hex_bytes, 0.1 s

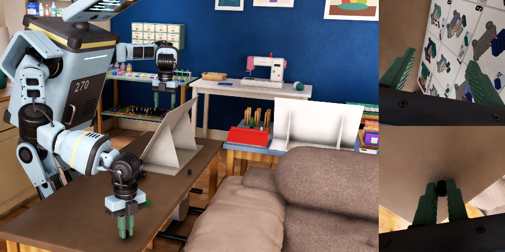R -165 631 1028, 0 100 -1, 78 0 63, 14. L -101 418 1786, -1 100 0, 95 0 -31, 70. Base. Camera 655, 1 28 96, 100 -4 0

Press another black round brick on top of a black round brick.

8B786D7AA80180081DFF58008008008008008005C6800800800
